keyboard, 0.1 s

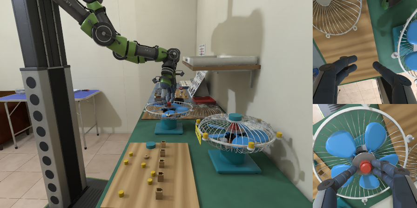R 55 246 968, 6 99 13, 47 -14 87, 34, tips 0 -27 145, 12 24 146, -12 26 146. L 87 234 1193, -1 100 0, -41 -1 -91, 36, tips 0 27 146, 12 -26 146, -12 -26 147. Base. Camera 407, -1 25 97, 100 3 0

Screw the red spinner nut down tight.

R> q11 z3 index 0 -1 0 L> x1
